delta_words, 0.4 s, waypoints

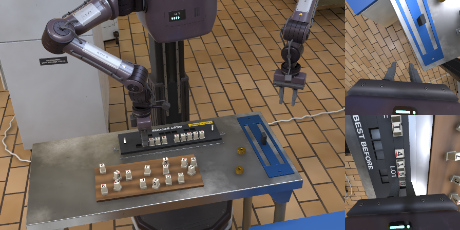R -150 1079 1458, 0 100 0, 18 0 -98, 15. L 388 998 1564, 0 100 0, -92 0 38, 34. Base. Camera 1118, -2 55 83, 100 4 0

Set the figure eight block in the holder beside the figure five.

R down 3 tipaway 0 open 13 L right 0 B500500500
